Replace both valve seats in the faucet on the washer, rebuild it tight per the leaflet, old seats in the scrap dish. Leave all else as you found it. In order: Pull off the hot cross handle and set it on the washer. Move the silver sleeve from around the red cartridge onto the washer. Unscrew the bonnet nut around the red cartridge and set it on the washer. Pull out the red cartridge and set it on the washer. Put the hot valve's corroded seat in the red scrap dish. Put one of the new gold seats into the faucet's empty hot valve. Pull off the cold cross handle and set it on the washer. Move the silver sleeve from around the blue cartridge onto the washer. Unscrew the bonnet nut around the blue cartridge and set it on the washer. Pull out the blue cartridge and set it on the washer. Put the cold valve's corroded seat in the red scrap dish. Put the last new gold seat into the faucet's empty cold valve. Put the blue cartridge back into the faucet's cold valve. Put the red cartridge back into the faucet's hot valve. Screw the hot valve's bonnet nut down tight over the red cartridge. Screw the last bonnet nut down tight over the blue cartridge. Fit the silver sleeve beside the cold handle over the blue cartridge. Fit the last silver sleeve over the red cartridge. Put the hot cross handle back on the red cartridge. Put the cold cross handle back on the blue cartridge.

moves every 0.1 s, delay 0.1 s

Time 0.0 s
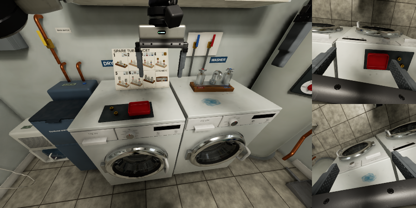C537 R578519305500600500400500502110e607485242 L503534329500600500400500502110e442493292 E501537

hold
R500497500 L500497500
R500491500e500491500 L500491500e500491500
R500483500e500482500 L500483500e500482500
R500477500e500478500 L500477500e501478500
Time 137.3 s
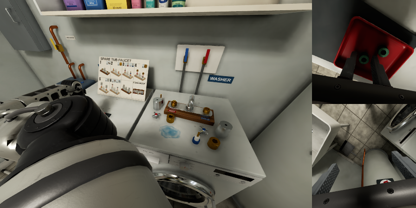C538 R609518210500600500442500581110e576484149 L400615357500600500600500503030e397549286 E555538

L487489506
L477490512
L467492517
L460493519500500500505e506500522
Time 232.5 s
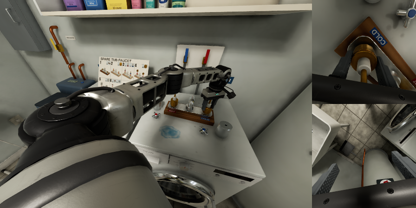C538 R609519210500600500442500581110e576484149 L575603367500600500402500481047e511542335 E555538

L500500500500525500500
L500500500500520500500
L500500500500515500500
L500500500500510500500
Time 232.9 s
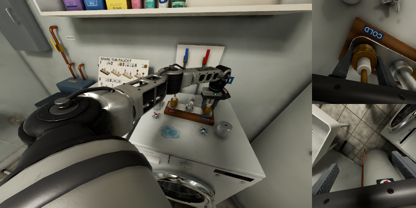C538 R609519210500600500442500581110e576484149 L575603367500600500401500511047e511542335 E555538

hold
hold
L500500500500502500513
hold
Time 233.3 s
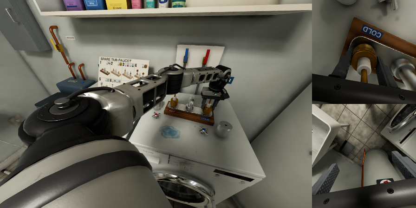C538 R609519210500600500442500581110e576484149 L575603367500600500402500517050e511542335 E555538

L500500500500502500500
hold
L500496500
L500487500
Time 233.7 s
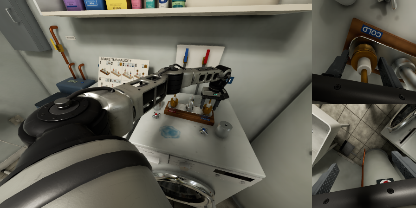C538 R609519210500600500442500581110e576484149 L575603367500600500402500519061e511542335 E555538

L501480497500497500500
L503479489500489500500
L506483480500483500500
L510490470500481500500
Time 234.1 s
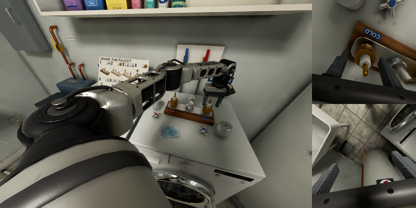C538 R609519210500600500442500581110e576484149 L577594364500600500400500509061e510539336 E555538

L513498462500481501513
L514503459499481501500
L514507460499481500500
L513509463500481500500
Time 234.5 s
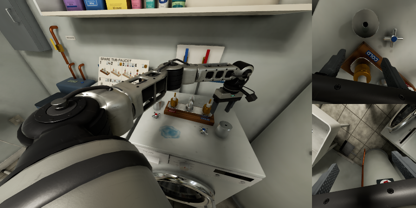C538 R609519210500600500442500581110e576484149 L581593350500600500401500483074e511538335 E555538

L510510469500481500500
L507509480500481500500
L504507490500484500500
L501504496500491500500
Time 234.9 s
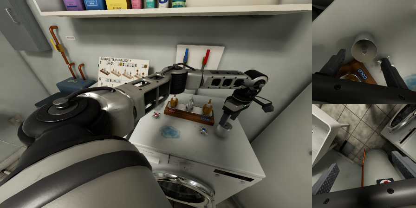C538 R609519210500600500442500581110e576484149 L586598336500600500412500453074e514541333 E555538

L500501499
hold
hold
L500513500
L500525500
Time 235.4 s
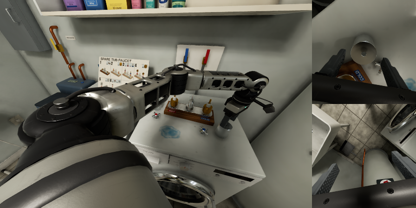C538 R609519210500600500442500581110e576484149 L586598336500600500414500449074e515541332 E555538

L500524500
L500516500
L500511500
L500508500
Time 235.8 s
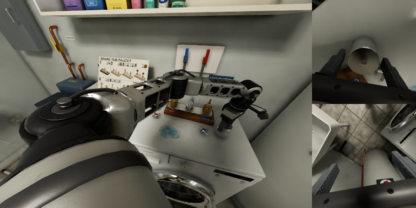C538 R609519210500600500442500581110e576484149 L586607336499600500414500449074e515545331 E555538

hold
hold
L500500501500500499460
L500500501500500500460
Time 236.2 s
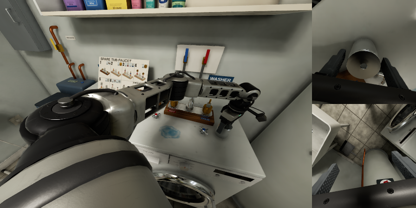C538 R609519210500600500442500581110e576484149 L586610336500600500414500449074e515546331 E555538

L500500500500500500460
L500500499500500500490
L500500500500500500490
L500500500500500500490
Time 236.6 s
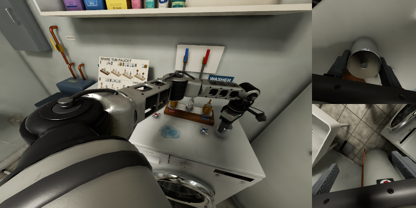C538 R609519210500600500442500581110e576484149 L586610336500600500414500449057e515547331 E555538

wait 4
L500493500
L500485500500499500500
L500476501500497500500
L499469503500494500500
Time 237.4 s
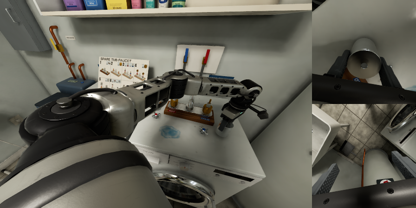C538 R609519210500600500442500581110e576484149 L586605336500600500415500448057e514545332 E555538

L497460509500493500500
L494455516499493500500
L492455523500493500500
L491458527500493501500
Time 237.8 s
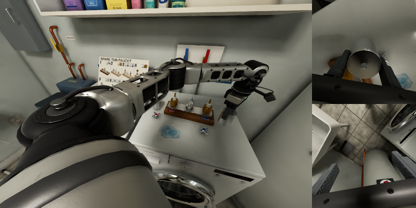C538 R609519210500600500442500581110e576484149 L584587341500600500421500439057e513537334 E555538

L489463533500493501500
L487469537500493500500
L485477541500493500500
L486486541500493500500
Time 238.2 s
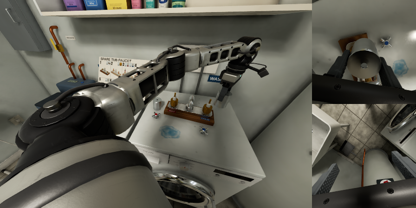C538 R609519210500600500442500581110e576484149 L579572356500600500428500431057e511529335 E555538

L490498529501493500500
L495508516501493500500
L498508508
hold
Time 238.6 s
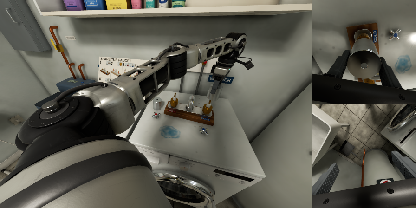C538 R609519210500600500442500581110e576484149 L575571367500600500435500424057e512527334 E555538

hold
hold
hold
L500513500
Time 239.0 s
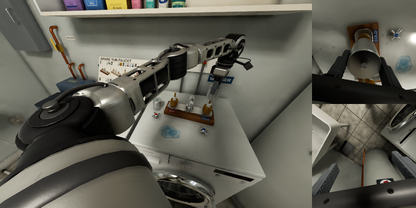C538 R609519210500600500442500581110e576484149 L575572367500600500435500424057e512528334 E555538

L499527500
L499536500
L500538500
L500533500
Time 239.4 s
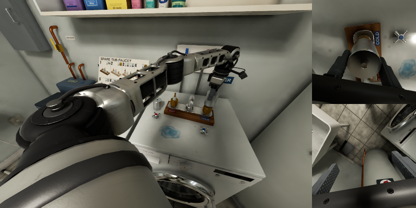C538 R609519210500600500442500581110e576484149 L575582367500600500435500424057e511533335 E555538

L500524500
L500517500
L500514500
L500512500
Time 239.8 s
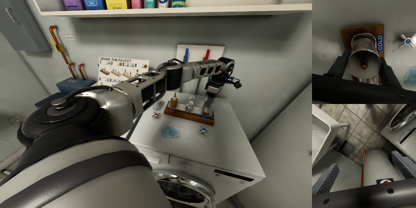C538 R609519210500600500442500581110e576484149 L575594367500600500435500424057e511538335 E555538

L500510500
L500505500
hold
hold
hold
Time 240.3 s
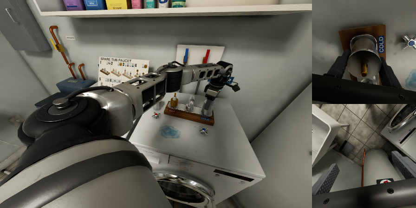C538 R609519210500600500442500581110e576484149 L575598367500600500435500424057e511540335 E555538

L500501500500500500515
hold
hold
hold
L500498500
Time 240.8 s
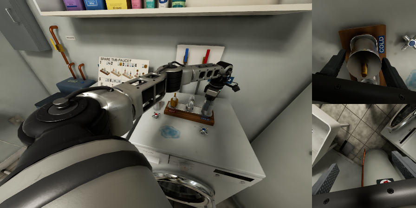C538 R609519210500600500442500581110e576484149 L575598367500600500435500424072e510540335 E555538

L500490500
L500480500
L497471501500501500500
L492465502500502500500
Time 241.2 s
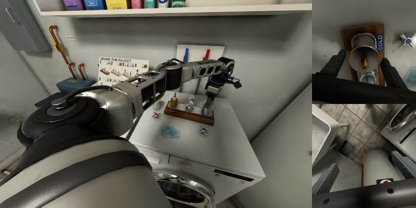C538 R609519210500600500442500581110e576484149 L575592367500600500435500424072e510538336 E555538

L480465506500503500500
L467469510
L457479514499502500500
L453490515499503500500
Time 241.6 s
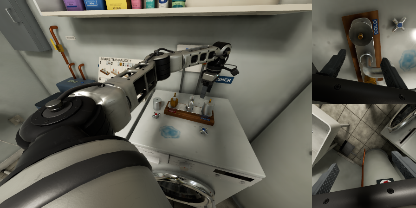C538 R609519210500600500442500581110e576484149 L564578371500600500432501426072e501532341 E555538

L451500515500503501500
L451505515500503501500
L452510515500503500500
L452513515499503500500
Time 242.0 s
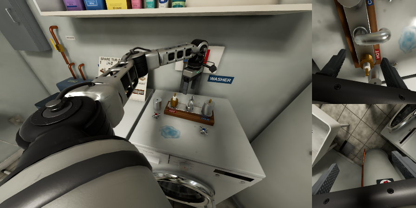C538 R609519210500600500442500581110e576484149 L543578378500600501429500430072e480532347 E555538

L453515515499502500500
L454517515500502500500e461503499
L454519514500503500500e464503497
L455521514500503500500e467504495
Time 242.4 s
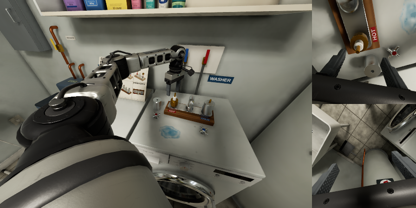C538 R609519210500600500442500581110e576484149 L522586384500600500426501432072e461535348 E555538

L457523514500502501500
L461523512500502501500
L471520509500503500500
L483515505500503500500
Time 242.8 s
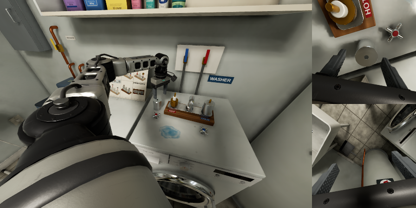C538 R609519210500600500442500581110e576484149 L504596390500600500424500435072e448537345 E555538

L493508502
L498503501
hold
hold
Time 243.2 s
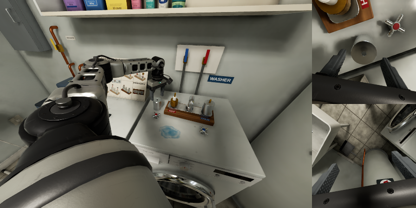C538 R609519210500600500442500581110e576484149 L501599391500600500422500437072e446538344 E555538

L501513500
L501525500
L500524500
L500516500
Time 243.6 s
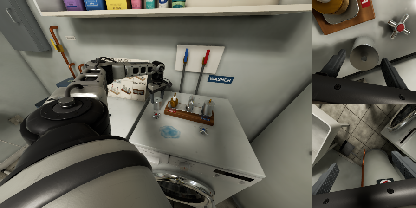C538 R609519210500600500442500581110e576484149 L501605391500600500422500437072e446539345 E555538

L500510500
L500507500
L500504500
hold
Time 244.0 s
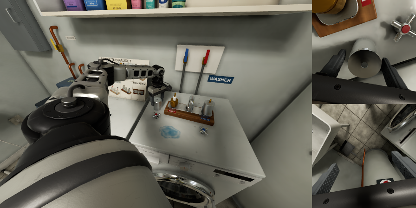C538 R609519210500600500442500581110e576484149 L501610391500600500422500437072e447540345 E555538

hold
L500500500500500500460
L500500500500500500460
L500500500500500500460
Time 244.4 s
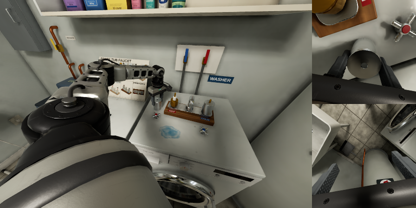C538 R609519210500600500442500581110e576484149 L501610391500600500422500437057e447540345 E555538

L500500500500500500490
L500500500500500500490
L500500500500500500490
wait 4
L500493500
L500485500
L501477500500498500500
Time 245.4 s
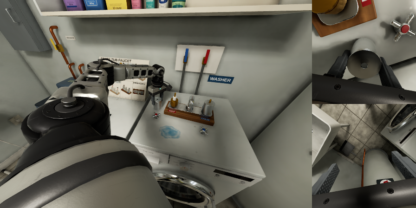C538 R609519210500600500442500581110e576484149 L501609391500600500422500437057e447540345 E555538

L502471499500495500500
L505462499500494500500
L509455498500495500500
L516453496500495500500
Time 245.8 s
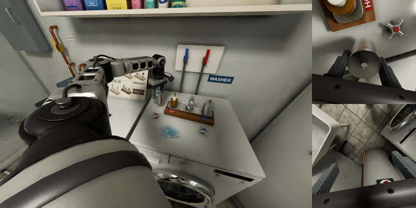C538 R609519210500600500442500581110e576484149 L502593390500600500427500432057e446538345 E555538

L521456495500495500500
L528462494500495500500e524488505
L534468492500495500500e528487505
L539478491500494500500
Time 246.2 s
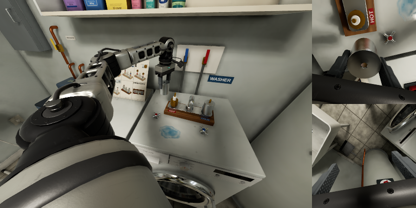C538 R609519210500600500442500581110e576484149 L513575388500600500432500426057e453533347 E555538

L540488491500494500500
L530500493500495500500
L517507496500495500500
L506507499
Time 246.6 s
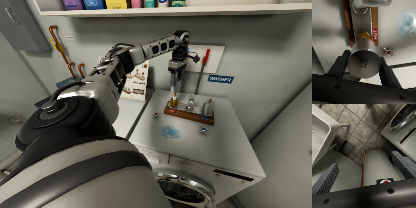C538 R609518210500600500442500581110e576484150 L527571384500600500439500421057e466530348 E555538

hold
L500500500
hold
L500502500
L499513500
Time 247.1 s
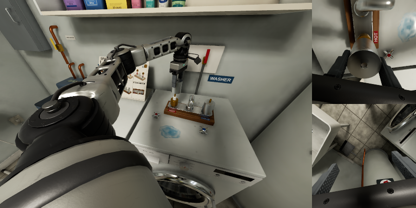C538 R609518210500600500442500581110e576484150 L529572384500600500440500420057e468530348 E555538

L499525500
L499535501
L500539500
L500533500
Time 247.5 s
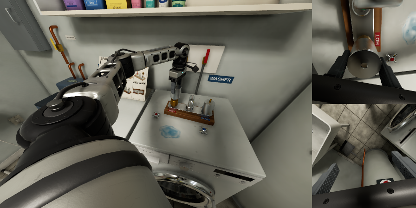C538 R609518210500600500442500581110e576484149 L528584385500600500440500420057e466534348 E555538

L500523500
L500517500
L500515500
L500512500
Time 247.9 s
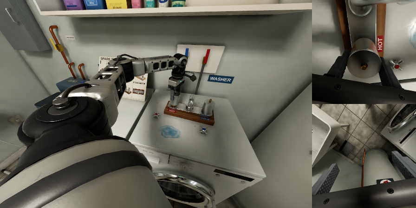C538 R609518210500600500442500581110e576484150 L528595384500600500440500420057e466538348 E555538

L500509500
L500505500
hold
hold
L500501500500500500515
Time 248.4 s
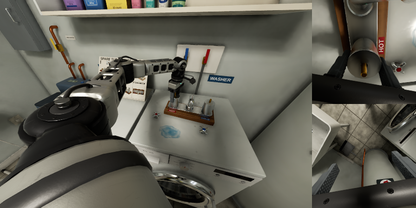C538 R609518210500600500442500581110e576484150 L528598385500600500440500420057e466539348 E555538

hold
hold
hold
L500498500
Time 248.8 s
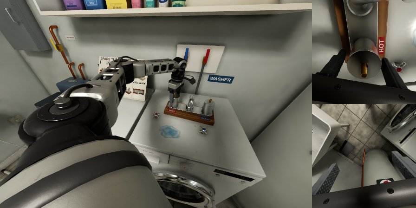C538 R609518210500600500442500581110e576484150 L528598384500600500440500420072e466539348 E555538

L500490500
L500480500
L497471499500497500500
L493467496500494500500
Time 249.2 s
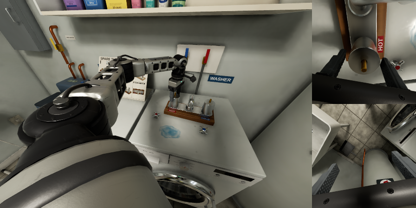C538 R609518210500600500442500581110e576484149 L528594384500600500440500420072e466538348 E555538

L481472488500494500500
L469484481500494500482
L464502478500493500500
L464519477499493500500
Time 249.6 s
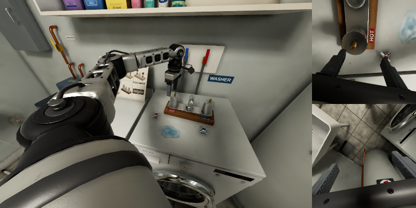C538 R609518210500600500442500581110e576484150 L522583381500600501447500415072e456535347 E555538

L466530479499494501500
L469535481499494500500
L474539484500493500500
L480539488500493500500
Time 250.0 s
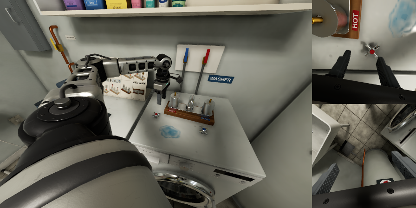C538 R609518210500600500442500581110e576484150 L507592371500600500455500411054e439537342 E555538

L488532493499494500500
L494522496499494500500
L498511499500496500500
hold
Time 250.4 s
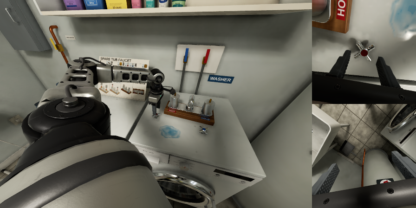C538 R609518210500600500442500581110e576484150 L500607367500600500464500407054e434537340 E555538

L500500500
hold
L500502500
L500512500
L500522500
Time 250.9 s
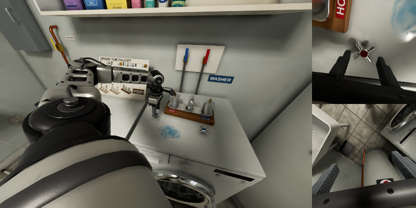C538 R609518210500600500442500581110e576484150 L499609367500600500467500406054e434538340 E555538

L500521500
L500515500
L500510500
L500507500
